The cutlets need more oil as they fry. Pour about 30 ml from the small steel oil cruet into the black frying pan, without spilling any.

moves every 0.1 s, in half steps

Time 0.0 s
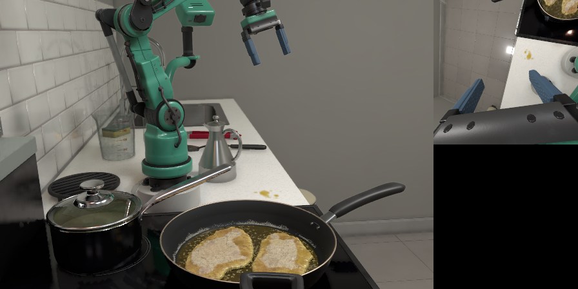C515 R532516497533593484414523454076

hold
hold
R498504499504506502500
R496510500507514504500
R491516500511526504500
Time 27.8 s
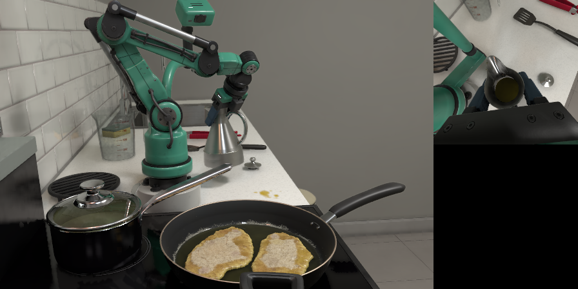C515 R498556509459578548575498567043

R488542539504500509500
R495536522503500504500
R498530512
R500522504
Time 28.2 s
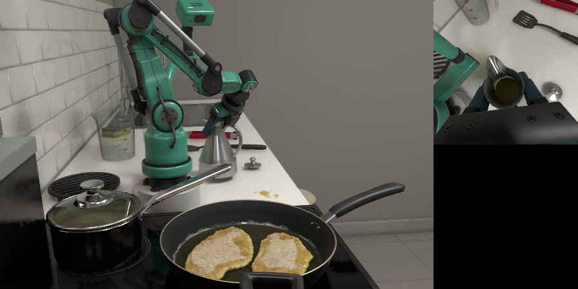C515 R496564515456575550575500567043

R499514502
R499508502500498500500
hold
hold
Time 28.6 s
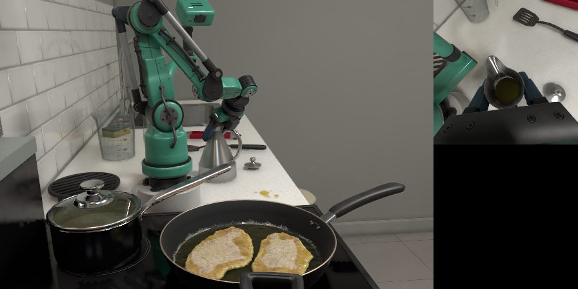C515 R495566515456575549574500567043

hold
hold
R500502500501500503533
hold
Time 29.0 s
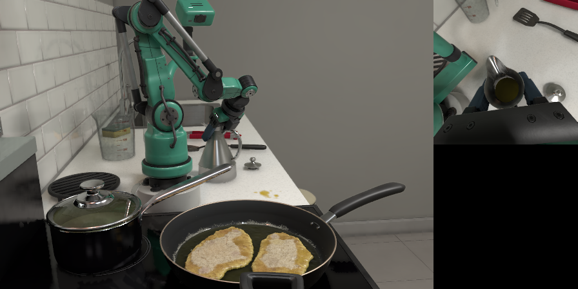C515 R495566515455574550574500567043

hold
hold
hold
hold
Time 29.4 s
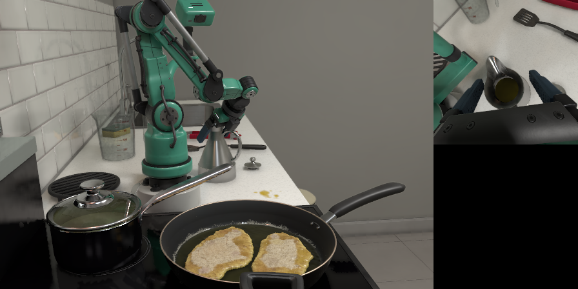C515 R496566515455574550574500567076

hold
hold
hold
hold
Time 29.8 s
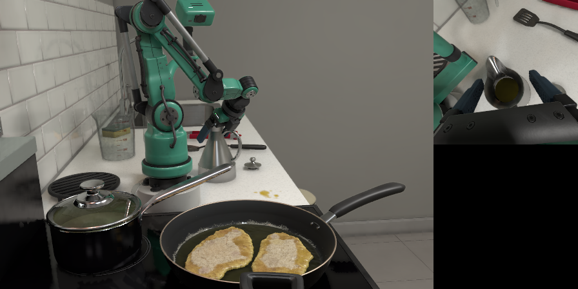C515 R495566515455574550574500567076

hold
hold
hold
hold
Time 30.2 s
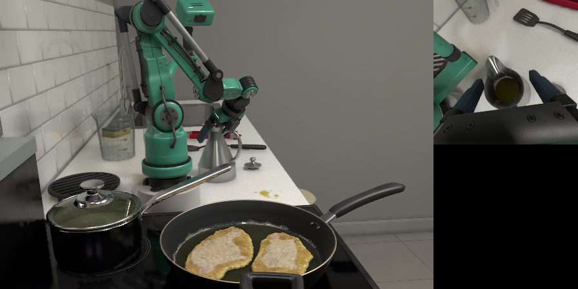C515 R495566515455574550574500567076

hold
hold
hold
R505492496
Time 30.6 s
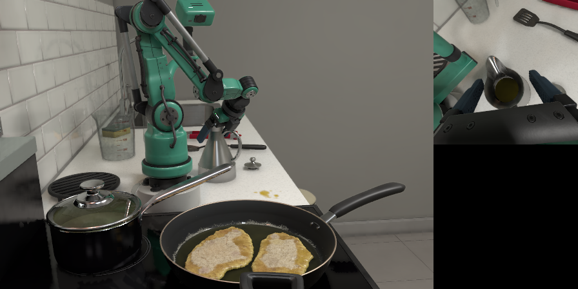C515 R495566515455574550574500567076

R510480490
R517462482
R523446479
R542438489502500501500
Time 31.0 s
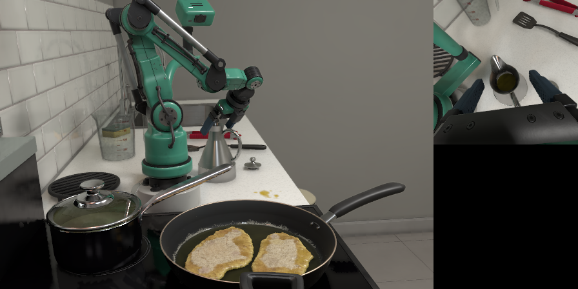C515 R499559512455574550574500567076

R562444507505500503500
R576474528506500506500
R579506539508500507500
R570536543508500507500
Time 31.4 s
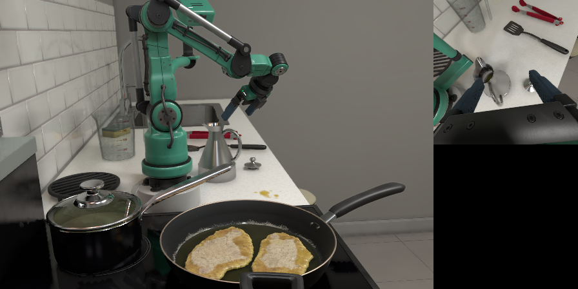C515 R513553516452570552574500567076

R561558543506500506470
R545576538506500506500
R533584532505500503500
R520584522505500503500
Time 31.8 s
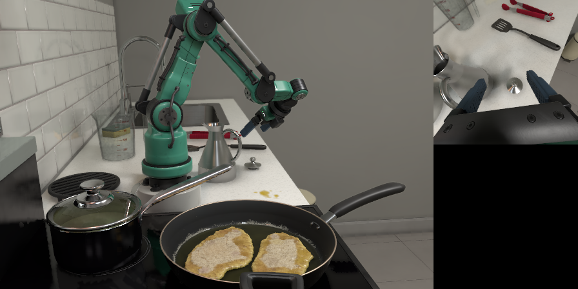C515 R524568524449566555574500568058

R510574515
R502554508502500501500
R501532503
R500516500
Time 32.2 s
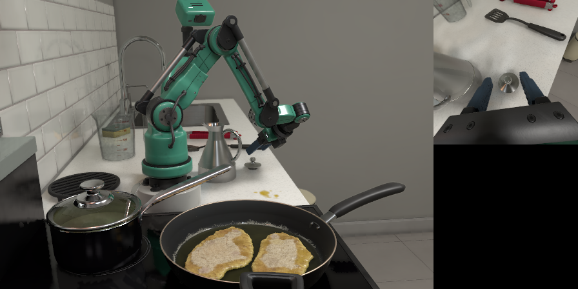C515 R525579526448564557574500568046

hold
R500500500
hold
hold
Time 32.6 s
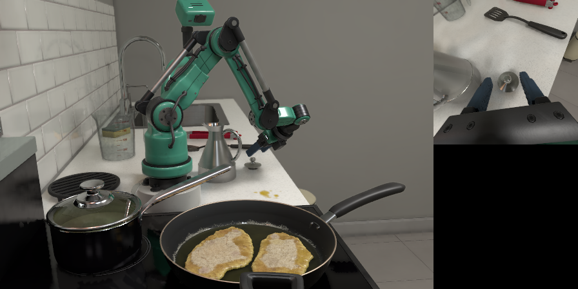C515 R525580526449565556574500568046

hold
hold
hold
hold
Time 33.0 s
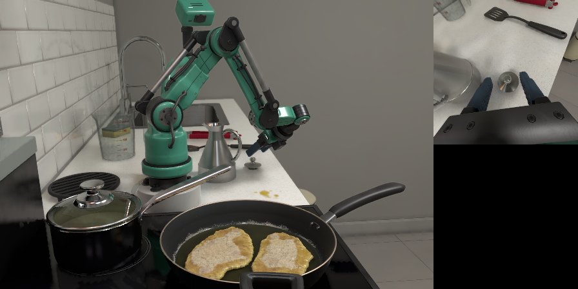C515 R525580526449565556574500568046

hold
hold
hold
hold
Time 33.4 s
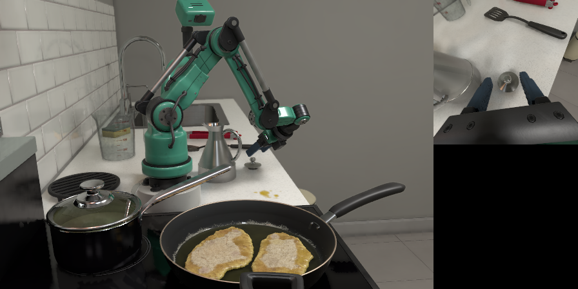C515 R525580526449565556574500568046

hold
hold
hold
hold
